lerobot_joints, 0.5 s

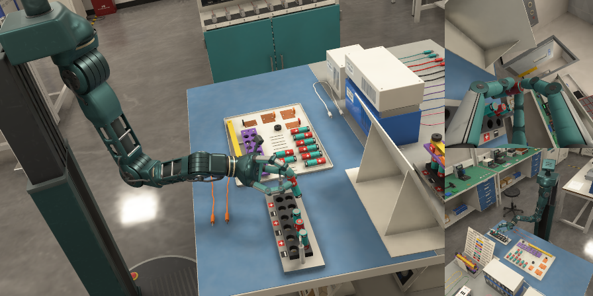R joints 45 4 109 42 -53 26, 503 -351 173, 68 -73 1, -64 -59 49, 17, tips 0 -18 151, 12 7 151, -16 9 152. Torso joints 658. Base. Camera 202 -1139 880, 15 81 -57, 94 -29 -18
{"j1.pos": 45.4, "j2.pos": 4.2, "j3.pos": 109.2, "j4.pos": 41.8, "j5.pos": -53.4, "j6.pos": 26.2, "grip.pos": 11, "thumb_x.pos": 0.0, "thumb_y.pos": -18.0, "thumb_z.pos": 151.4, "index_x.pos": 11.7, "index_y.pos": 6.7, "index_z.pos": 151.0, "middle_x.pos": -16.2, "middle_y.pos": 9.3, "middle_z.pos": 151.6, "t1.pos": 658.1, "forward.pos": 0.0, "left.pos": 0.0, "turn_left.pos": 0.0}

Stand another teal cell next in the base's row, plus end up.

{"j1.pos": 45.3, "j2.pos": 2.4, "j3.pos": 97.7, "j4.pos": 49.9, "j5.pos": -44.3, "j6.pos": 13.9, "grip.pos": 1, "thumb_x.pos": -1.0, "thumb_y.pos": -7.9, "thumb_z.pos": 146.2, "index_x.pos": 12.6, "index_y.pos": 4.7, "index_z.pos": 149.8, "middle_x.pos": -6.2, "middle_y.pos": -3.7, "middle_z.pos": 144.6, "t1.pos": 658.1, "forward.pos": 0.0, "left.pos": 0.0, "turn_left.pos": 0.0}
